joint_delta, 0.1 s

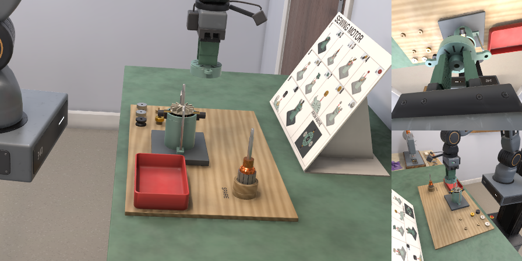R joints -15 18 99 0 63 8, 490 117 1023, 0 0 -100, 13 -99 0, 23. Torso joints 482. Base. Camera 505 -1205 1409, -2 92 -39, 99 5 8

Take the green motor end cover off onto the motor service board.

R490595417500485509492 B500500500
